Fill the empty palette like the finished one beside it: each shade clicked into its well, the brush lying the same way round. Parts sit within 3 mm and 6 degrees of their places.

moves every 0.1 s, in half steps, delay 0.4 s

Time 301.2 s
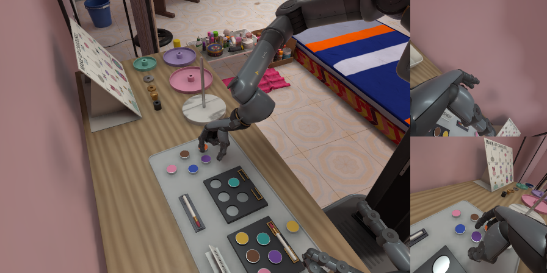C545 R498675411476591467429507570029t517516623i526577625m506544575r487540566e567603484 L548608307440493580580484558096t517513622i529394624m506393625r482393621e678635303

hold
hold
hold
R502516499
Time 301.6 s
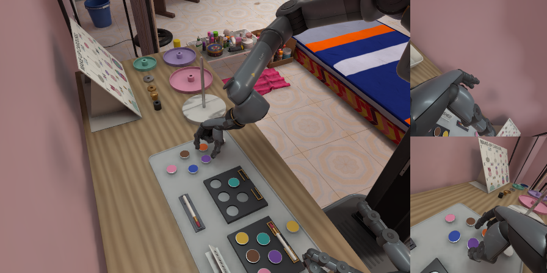C545 R496677412474591468431505572029t517516623i526577625m506544575r487540566e567604484 L548608307440493580580484558096t517513622i529394624m506393625r482393621e678635303

R503532498
R503538498499500498500
R502532499t500502500i500497500
R503522501t500508500i499492500
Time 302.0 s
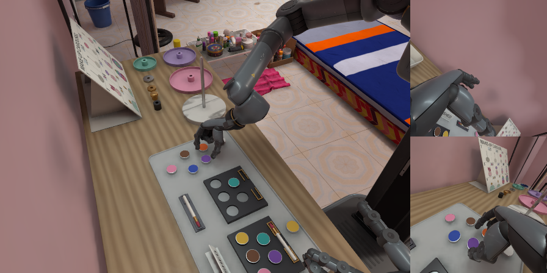C545 R496678412474591468431505572029t517516623i526577625m506544575r487540566e567605483 L548608307440493580580484558096t517513622i529394624m506393625r482393621e678635303

R501512502t500512500i499489500
R500506500t501503500i500497500
Rt500499500i500498500
Rt500501500i499496499
